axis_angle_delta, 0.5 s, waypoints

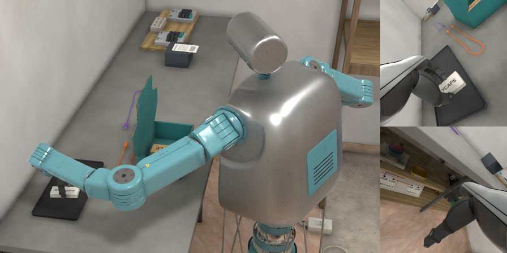R 332 -357 743, 0 0 -100, 100 0 0, 96, tips 15 -12 123, 21 106 124, 4 106 125. L 477 493 894, 0 1 -100, -60 80 1, 34, tips 15 -23 124, 21 -72 125, 4 -72 125. Base. Camera -700 1307 2026, 53 -65 -54, -77 -64 1

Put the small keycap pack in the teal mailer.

right position: 0.0 0.0 0.0; thumb: 0.0 0.0 0.0; index: 0.0 0.0 0.0; middle: 0.0 0.0 0.0
left position: -5.3 -9.5 8.4; rotation: -0.23 -0.01 -0.97 1.7; gripper: 1.9; thumb: 0.1 -1.9 -0.5; index: 0.0 1.3 -0.3; middle: 0.0 0.7 -0.2
